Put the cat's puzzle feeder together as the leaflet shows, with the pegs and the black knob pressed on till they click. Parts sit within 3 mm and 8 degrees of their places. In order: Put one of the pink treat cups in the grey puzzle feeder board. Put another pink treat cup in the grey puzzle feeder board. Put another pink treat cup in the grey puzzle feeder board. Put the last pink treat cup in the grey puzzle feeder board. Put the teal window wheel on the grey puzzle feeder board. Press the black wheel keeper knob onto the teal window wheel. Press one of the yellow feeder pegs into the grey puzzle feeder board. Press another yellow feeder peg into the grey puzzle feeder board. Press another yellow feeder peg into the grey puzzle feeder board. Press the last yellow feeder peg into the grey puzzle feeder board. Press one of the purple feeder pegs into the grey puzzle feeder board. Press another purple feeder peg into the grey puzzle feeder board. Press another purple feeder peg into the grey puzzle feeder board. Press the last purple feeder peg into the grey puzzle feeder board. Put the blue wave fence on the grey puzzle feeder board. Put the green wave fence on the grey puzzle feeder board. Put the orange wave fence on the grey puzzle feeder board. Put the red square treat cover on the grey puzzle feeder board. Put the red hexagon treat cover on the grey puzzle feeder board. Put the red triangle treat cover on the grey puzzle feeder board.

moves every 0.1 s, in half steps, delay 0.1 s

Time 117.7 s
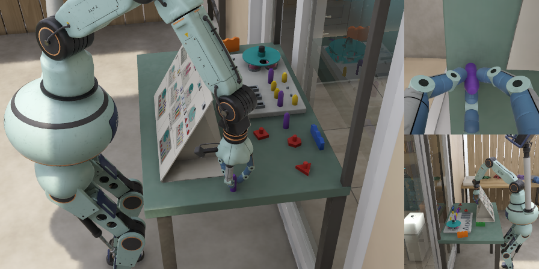C538 R512726490497600503534498594015t500485648i513508648m486508648e468601525

Rt500508495i490494493m510494493
Rt500511495i487492492m513493493
R503498501i488493493
R511486507500502500500m512494494
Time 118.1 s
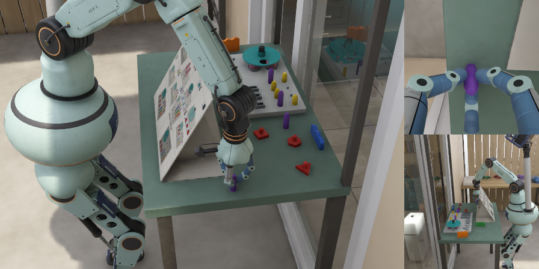C538 R513726490497600503534498594013t500485646i512507646m487507646e468601525

R523476518500508500500
R546478535500516500500
R565484554500524500500
R569486572501530502500
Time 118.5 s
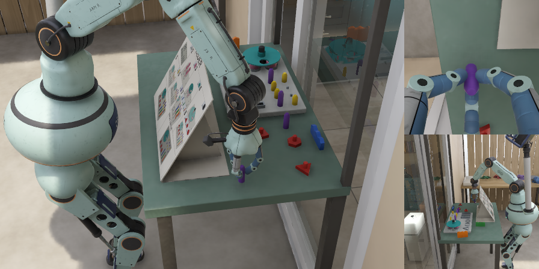C538 R520722496497600503542498591013t500486646i512507646m487508646e469600528

R562484582500534500500
R548478589500534500500
R537472597500532500500
R532470599499532498500
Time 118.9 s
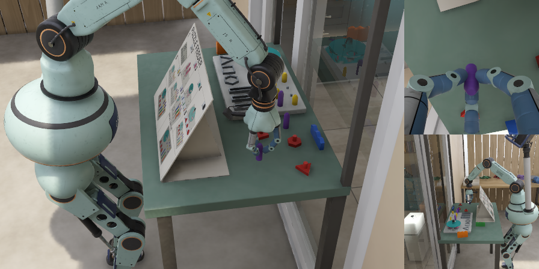C538 R533718514497600503564499577013t500486646i512507646m487508646e474601538

R527470598499532498500
R529472598500532500500
R534474598500532500500
R536476598500532500500
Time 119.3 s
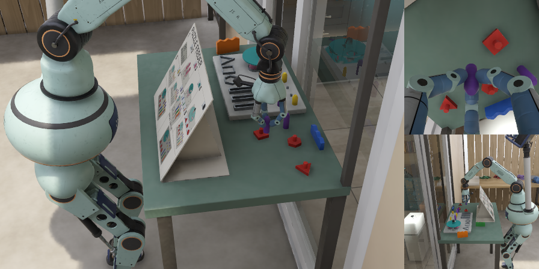C538 R540711536499600502581500559013t500486646i512507646m487508646e474597550

R537476595502532499500
R539476595502534499500
R539476596500532500500
R538478599500532500500
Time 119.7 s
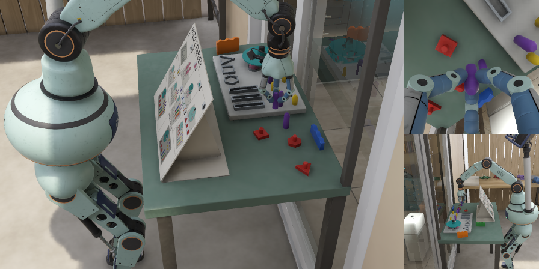C538 R548706557500600502593500537013t500486646i512507646m487508646e475597560

R538480599501534497500
R536490598501534497500
R534502598502534499500
R532522595502534499500m511493494
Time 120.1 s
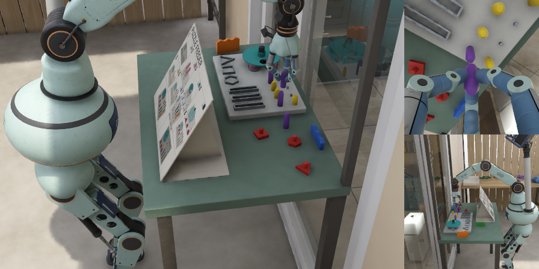C538 R557703579501600501599499512013t500486646i512507646m487508646e478602570

R531536591499534498500
R524544576499530498500
R518548559501524497500
R512542534501514497500
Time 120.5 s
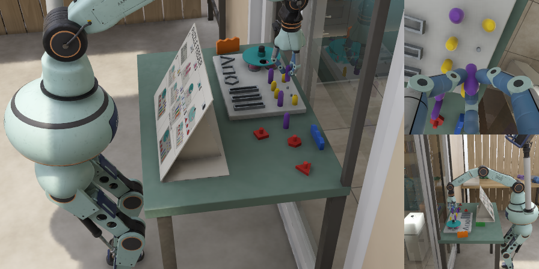C538 R563711598502600500599498488013t500486646i512507646m487507646e484613580

R505532515502506499500
R502518506
hold
hold
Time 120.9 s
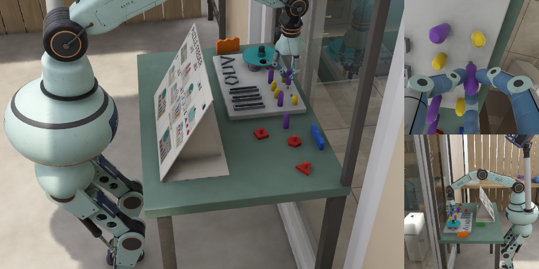C538 R565717601502600501599498483013t500486646i512507646m487507646e486620583

hold
R501506497502500499500t500516491i481487487m519488488
R501512497504500499500t500524485i471482477m529483478
R500516500t500526483i470481474m531482475
R500516500502500499500
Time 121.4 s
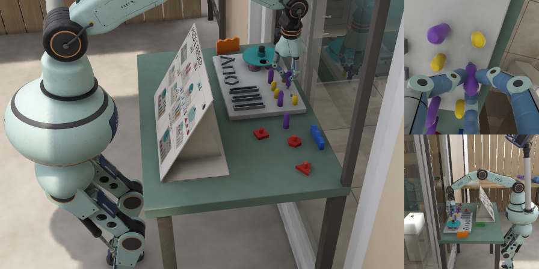C538 R565718601503600502599498483012t500486646i511507646m488507646e486620582

R500516500i470481475
R500516500t500525484
R500520500
R500524500
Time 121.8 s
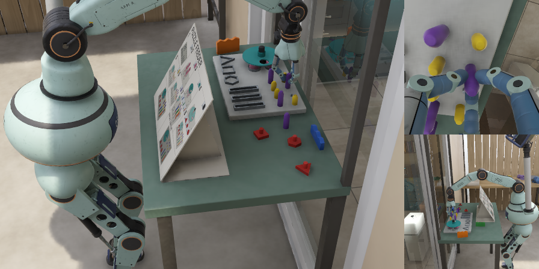C538 R565720601503600503598498483011t500487645i511507646m488507646e487621582

R500522500
R500514500
R500506500
R500500500
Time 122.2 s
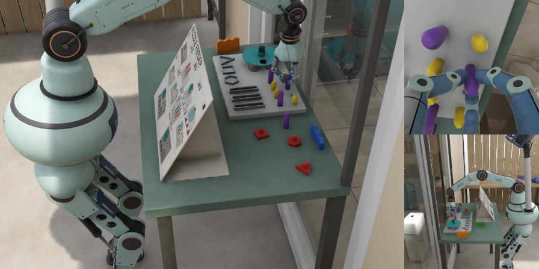C538 R565722601503600503598497483011t500487645i511507646m488507645e487622583

R500498500
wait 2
Rt500513493i483490489m517490489
Rt500501500i499500500m501500500
Rt500498500i502501500m498501500
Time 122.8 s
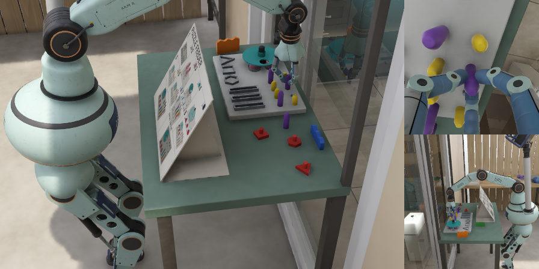C538 R565721601503600503599498483012t500486645i511507646m488507646e487621582

Rt500496500i503502500m497502500
Rt500496499i503502499m497502499
Rm498501500
Rt500498500i503501500m498501500
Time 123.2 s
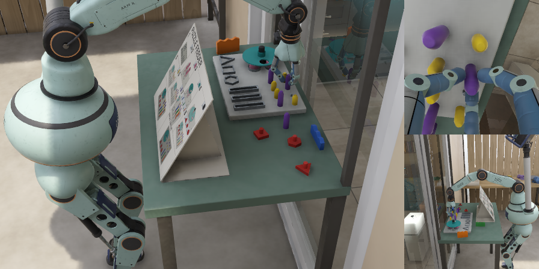C538 R565721601503600503599498483019t500482646i514509646m485509646e487621582

Ri503501501m498501501
Rt500498501
hold
Rm499500500
Ri501500500
Rm499500500
R500488500
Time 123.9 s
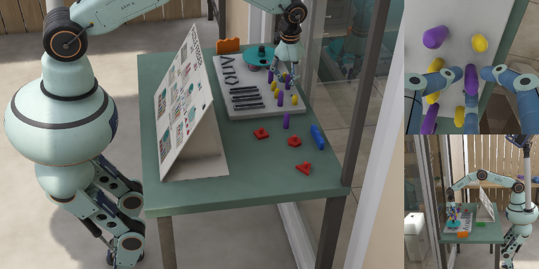C538 R565721601503600503599498483026t500479646i518511646m482510646e487621582

R500468500
R499458492t500498500i502501500m498501500
R497458480
R493466456498500501500i501501500
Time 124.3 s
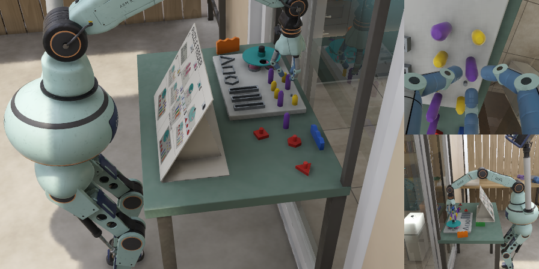C538 R564714600503600503599498483029t500478646i519511646m481511646e485618582

R490478427
R487486407497500503500
R485488400
R485496400497500503500
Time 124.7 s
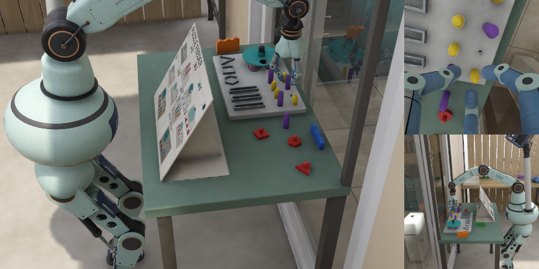C538 R562710583502600502599498483030t500477646i520512647m480511646e483610575

R485510400
R485520408497500503500
R487520420
R491522444
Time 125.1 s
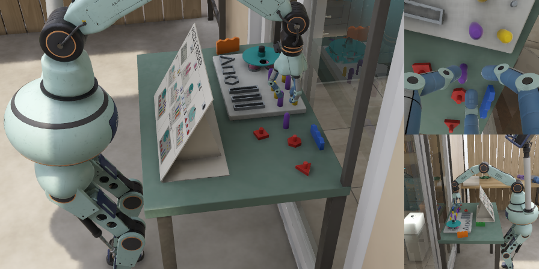C538 R558712562500600500599500483030t500477646i520512647m480512646e482607565

R495524468498500501500
R499522485
R501510496
hold
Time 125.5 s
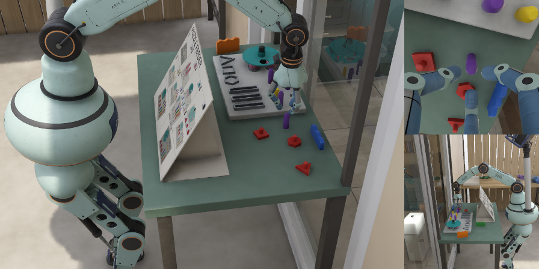C538 R557716556500600500599500483030t500477646i520512647m480512646e483609561

hold
hold
R499516503
R499532503
R500536500
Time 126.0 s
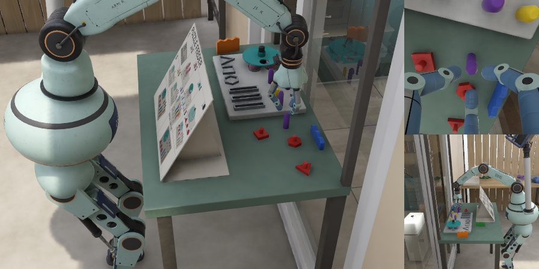C538 R557717556500600500599500483030t500477646i520512647m480512646e484610561

R502532499t500504500i496497500m504498500
R500528500
R498522501t500504500i496497500m504498500
R500512500t500504500i496498500m504498500
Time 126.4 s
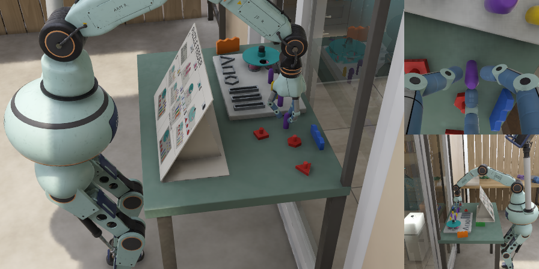C538 R557725556500600500599500483025t500480646i517510647m482510646e486614561

R500504500t500504500i496498500m504498500
Rt500504500i495498500m504498500
Rt500504500i495497500m504497500
Rt500501499i497498498m503498498
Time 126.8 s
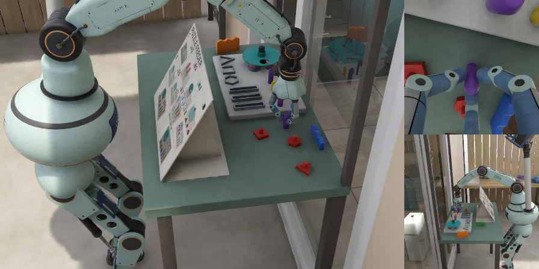C538 R557726556500600500599500483016t500484647i514508647m486508647e486615561

Rt500505497i493496495m507496495
R501498502t500509495i488493492m512494493
R502480506m512494494
R506462513500498500500
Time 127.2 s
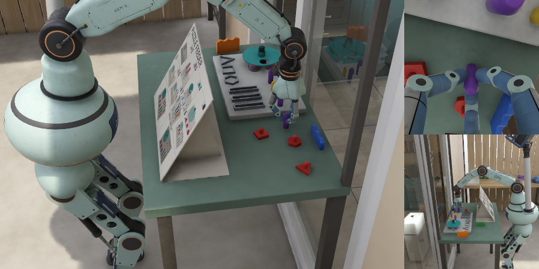C538 R557726556500600500599500483014t500485646i512507646m487507646e486615561

R514448535500494500500
R521442561500490500500
R527440573500488500500
R527444578500488500500
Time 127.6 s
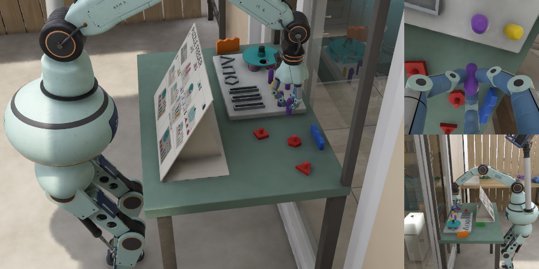C538 R560715564500600500599500487013t500485646i512507646m487507646e484611565

R519466586500488500500
R511492589501490502500
R508520578501490502500
R508538554500492500500
